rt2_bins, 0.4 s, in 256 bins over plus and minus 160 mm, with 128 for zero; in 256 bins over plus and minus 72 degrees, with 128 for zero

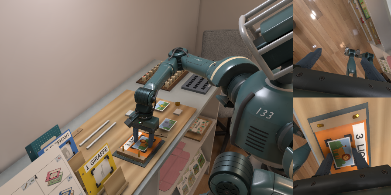R 345 -320 42, 0 -1 -100, 72 -69 1, 54. L 393 339 265, 0 0 -100, 0 -100 0, 110. Base. Camera 633 662 827, -25 -83 -49, -96 28 2

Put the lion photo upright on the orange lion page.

0 128 128 128 128 128 128 106 128 128 128 128 128 128 0 128 128 128
